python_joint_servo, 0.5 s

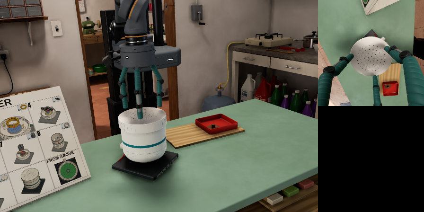R joints 48 -31 43 76 -20 72 -158, 589 -245 189, 0 0 -100, -86 -51 0, 110. Torso joints 860. Camera 1381 -588 499, -84 43 -33, 47 88 -6
arm.servo_j([0.832, -0.539, 0.746, 1.322, -0.354, 1.262, -2.751])
arm.gripper.move(0.110)
torso.move(0.860)

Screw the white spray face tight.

arm.servo_j([0.836, -0.542, 0.790, 1.347, -0.325, 1.179, -2.711])
